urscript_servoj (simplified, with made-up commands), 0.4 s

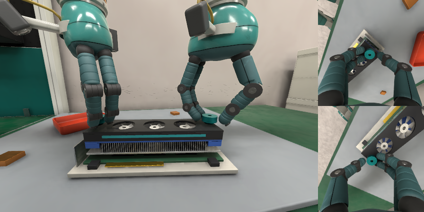R joints 110 59 -64 129 -81 95 -134, 373 -95 90, 1 0 -100, 66 75 0, 25, tips 0 -21 145, 12 21 146, -12 21 146. L joints 115 61 -70 129 -79 90 134, 375 97 91, 1 0 -100, 76 65 0, 28, tips 0 23 146, 12 -23 147, -12 -21 146. Torso joints 384. Base. Camera 189 -2 141, 98 -2 -20, -2 -100 0
right: servoj([1.9142, 1.0294, -1.1129, 2.2428, -1.4083, 1.6562, -2.3312])
right: rq_move(204)
right: set_thumb([0.000, -0.021, 0.145])
right: set_index([0.012, 0.021, 0.146])
right: set_middle([-0.012, 0.021, 0.146])
left: servoj([1.9986, 1.0711, -1.2133, 2.2442, -1.3803, 1.5743, 2.3328])
left: rq_move(199)
left: set_thumb([0.000, 0.023, 0.146])
left: set_index([0.012, -0.023, 0.147])
left: set_middle([-0.012, -0.021, 0.146])
set_torso([0.384])
set_base([0.000, 0.000, 0.0000])

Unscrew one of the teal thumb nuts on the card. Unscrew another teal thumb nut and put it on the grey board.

right: servoj([1.9583, 1.0387, -1.1597, 2.2443, -1.3954, 1.6206, -1.4397])
right: rq_move(198)
right: set_thumb([0.000, -0.023, 0.145])
right: set_index([0.012, 0.022, 0.146])
right: set_middle([-0.012, 0.022, 0.146])
left: servoj([1.9463, 1.0503, -1.1464, 2.2429, -1.3991, 1.6191, 1.4565])
left: rq_move(197)
left: set_index([0.012, -0.022, 0.147])
set_torso([0.383])
